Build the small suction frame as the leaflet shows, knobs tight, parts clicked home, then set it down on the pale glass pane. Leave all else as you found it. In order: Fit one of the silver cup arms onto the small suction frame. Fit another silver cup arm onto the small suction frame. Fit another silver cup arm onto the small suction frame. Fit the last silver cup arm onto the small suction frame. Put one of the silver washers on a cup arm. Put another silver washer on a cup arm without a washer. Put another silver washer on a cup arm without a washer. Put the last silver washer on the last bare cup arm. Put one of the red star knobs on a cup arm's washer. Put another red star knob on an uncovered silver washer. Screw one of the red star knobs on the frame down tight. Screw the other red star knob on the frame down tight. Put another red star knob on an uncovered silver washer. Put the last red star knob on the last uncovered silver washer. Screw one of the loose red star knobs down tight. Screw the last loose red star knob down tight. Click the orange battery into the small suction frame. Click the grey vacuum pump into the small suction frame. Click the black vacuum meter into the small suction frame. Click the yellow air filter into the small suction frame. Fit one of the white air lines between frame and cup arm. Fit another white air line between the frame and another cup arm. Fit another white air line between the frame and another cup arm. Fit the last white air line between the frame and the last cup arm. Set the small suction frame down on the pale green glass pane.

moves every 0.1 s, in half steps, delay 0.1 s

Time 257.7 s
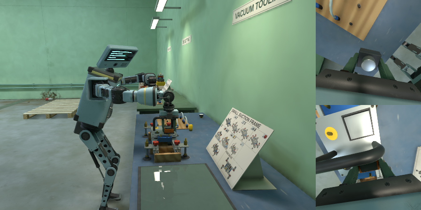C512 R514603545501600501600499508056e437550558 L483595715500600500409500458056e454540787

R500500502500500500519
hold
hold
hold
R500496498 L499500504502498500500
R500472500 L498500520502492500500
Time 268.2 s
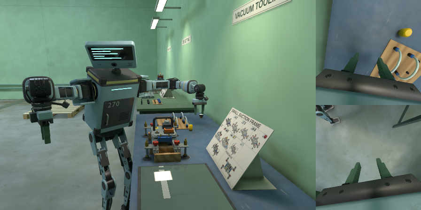C512 R385577440500600500562500422047e351540507 L585610669500600500404500473054e528550723

L540522606500494498500
L536522607500496498500
L534522609500496498500
L531524610500496500500
L529522610502496500500
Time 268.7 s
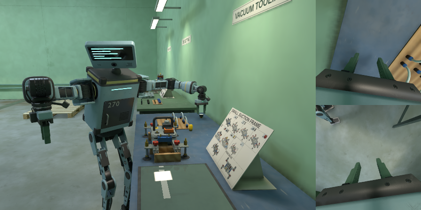C512 R385577440500600500562500422047e351540507 L594617698500600500405500468054e524550729

L526522607502496500500
L522522604500496498500
L515518587
L510512561
L506506532
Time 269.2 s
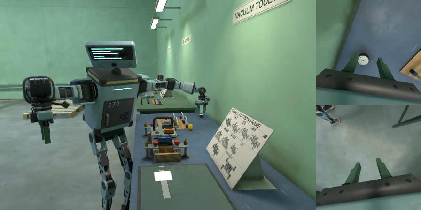C512 R385577440500600500562500422047e351540507 L600622725500600500406500466054e524551728

hold
hold
hold
L500518502
L499536504500498502500
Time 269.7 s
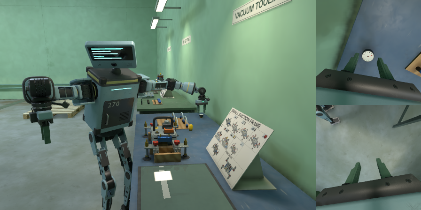C512 R385577440500600500562500422047e351540507 L600623727501600500406500466054e525551728

L500540502
L502532500
L500518500
L500506500
hold
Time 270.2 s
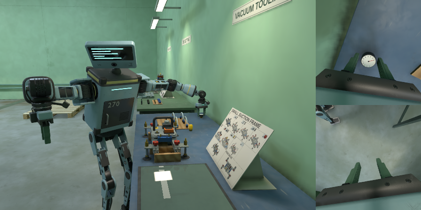C512 R385577440500600500562500422047e351540507 L600630728499600500406499465054e527553725

L500500500500500500460
L500500500500500500460
L500500500500500500460
L500500500500500500490
L500500500500500500490
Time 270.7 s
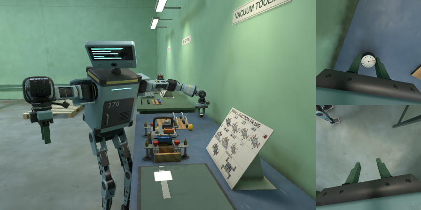C512 R385577440500600500562500422047e351540507 L600631728499600500406499465039e527553725

L500500500500500500490
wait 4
L497478485
L492456466
L484452436
L478458408
L474464393
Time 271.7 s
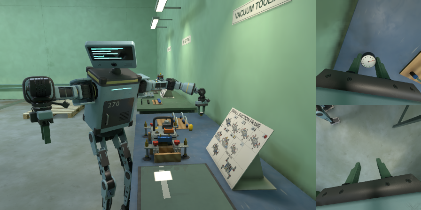C512 R385577440500600500562500422047e351540507 L597622715500600500406500465039e523550729

L471468390
L468470392
L466470391
L465470391
L462470393
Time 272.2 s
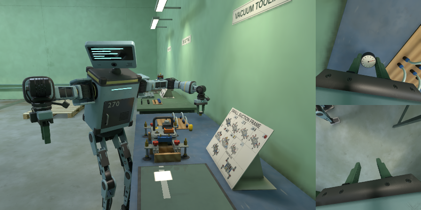C512 R385577440500600500562500422047e351540507 L589613685500600500406500465039e525549727

L460470394
L458470394
L457470396
L455470397e529496455
L453470397
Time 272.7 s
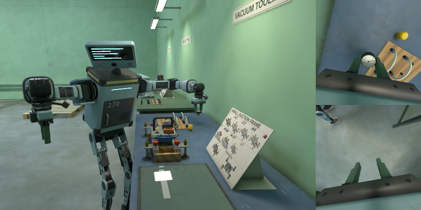C512 R385577440500600500562500422047e351540507 L578605656500600500406500465039e532550718

L451468398
L449470398
L447470400500502502500
L444470401
L442470403e523488425
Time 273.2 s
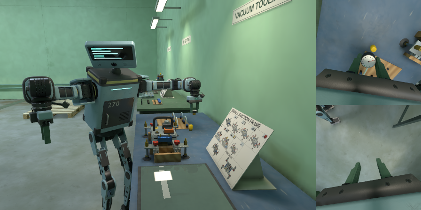C512 R385577440500600500562500422047e351540507 L564597628500600500406500465039e539549701

L442468403
L439468404
L437470406
L437470408
L434470409e502480409
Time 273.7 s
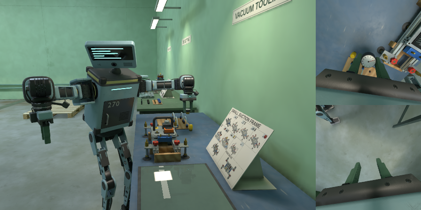C512 R385577440500600500562500422047e351540507 L548588602500600500406500465039e543546678

L432468409500500502500
L430468411
L428468412500500500500
L427472414
L425472414
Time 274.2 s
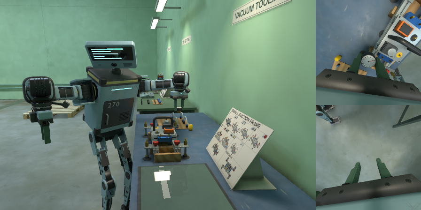C512 R385577440500600499562500422047e351540507 L529580577500600501406500465039e540541652

L423472415
L421472417
L420474419
L420486421
L430522433
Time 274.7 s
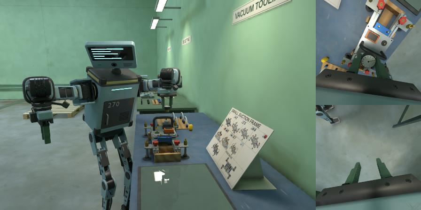C512 R385577440500600499562500422047e351540507 L507574555500600501406500465039e527536627

L445558448
L464588466500500502500
L478600477
L486588487
L489564492
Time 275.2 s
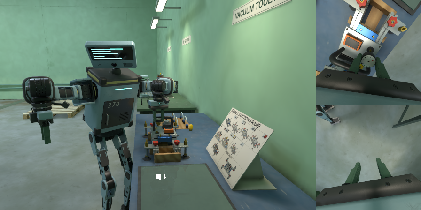C512 R385577440500600500562500422047e351540507 L498595545499600501406499465039e522546619

L495534495
hold
hold
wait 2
L498500502500500498500
L495502503499500496500
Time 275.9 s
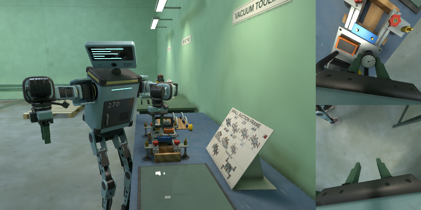C512 R385577440500600500562500422047e351540507 L497599545499600500406499465039e521549618

L495506503
L498506502
L500508500
L500510500
L500514500
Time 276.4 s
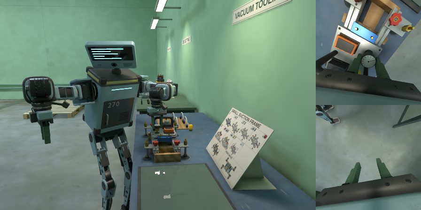C512 R385577440500600500562500422047e351540507 L496601545501600500406501465039e521550618

L500514500
L500514500
L500514500e500500500
L500516500
L500518500
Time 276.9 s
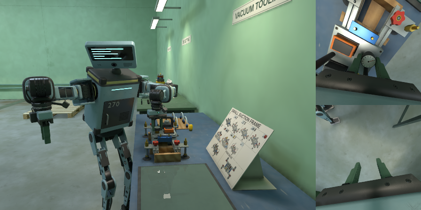C512 R385577440500600499562499422047e351540507 L496604545501600500406501465039e521550618

hold
hold
hold
hold
L500508500
L500500500500500500500
